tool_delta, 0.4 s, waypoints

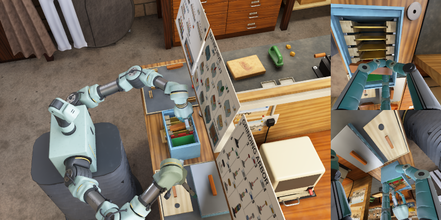R -31 1298 618, 8 93 36, -63 -23 74, 101, tips 0 -109 130, 29 16 146, -29 17 147. L 15 1362 944, 12 99 2, 75 -11 65, 16, tips 0 8 146, 7 -4 147, -27 -17 147. Base. Camera 1527, -5 80 60, 100 7 0

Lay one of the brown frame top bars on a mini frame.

R500500500500500500501t500500500i500500500m500500500 L502502505508496496485t500495498i494500497m512507496 B500500500
